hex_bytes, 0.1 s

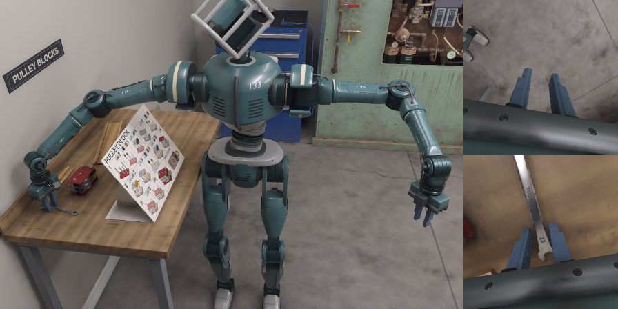R -729 1029 1215, 0 100 0, -33 0 -94, 26. L 577 941 996, 0 100 0, 46 0 -89, 26. Base. Camera 1042, -2 56 83, 100 4 0

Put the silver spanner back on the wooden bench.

808800785800800800C40800800800800800800C2B800800800
